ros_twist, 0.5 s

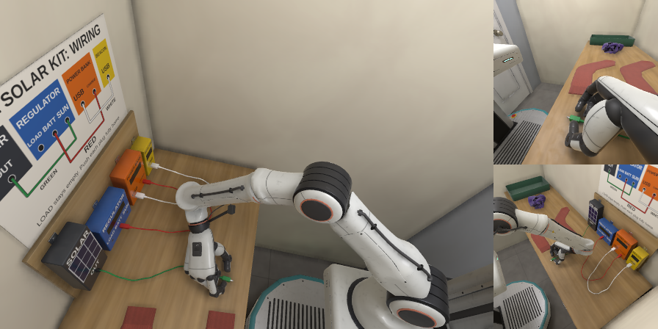R 494 -31 13, -57 5 -82, 5 100 2, 12, tips 24 43 155, 25 91 157, 9 62 105, -14 57 94, -30 56 85. Camera 530 238 892, -2 -66 -75, -97 -15 16

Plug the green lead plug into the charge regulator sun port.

twist: {linear: {x: -0.001, y: 0.002, z: -0.024}, angular: {x: 0.00, y: 0.00, z: 0.00}}
gripper: {position: 0.012}
thumb: {thumb_x: 0.000, thumb_y: 0.000, thumb_z: 0.000}
index: {index_x: 0.000, index_y: 0.000, index_z: 0.000}
middle: {middle_x: 0.000, middle_y: 0.000, middle_z: 0.000}
ring: {ring_x: 0.000, ring_y: 0.000, ring_z: 0.000}
little: {little_x: 0.000, little_y: 0.000, little_z: 0.000}
